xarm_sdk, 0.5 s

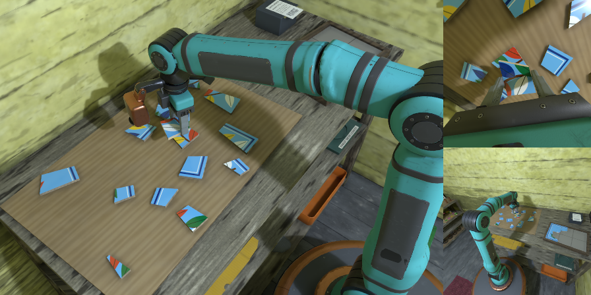R 667 121 87, 0 1 -100, -96 27 0, 58. Camera 51 563 856, 47 -46 -76, -70 -72 0
arm.set_servo_cartesian([666.7, 120.9, 86.7, -180.0, 0.5, -105.7])
arm.set_gripper_position(450)

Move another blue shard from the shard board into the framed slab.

arm.set_servo_cartesian([631.3, -47.1, 91.4, -180.0, -0.1, -128.1])
arm.set_gripper_position(412)
